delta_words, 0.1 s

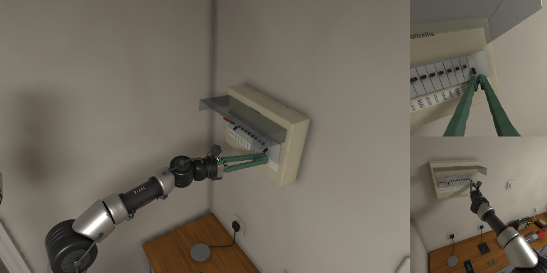R 182 522 686, 96 1 27, 27 0 -96, 0. Camera 2064, 0 54 84, 100 0 0

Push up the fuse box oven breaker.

R left 1 up 11 near 1 tipaway 0
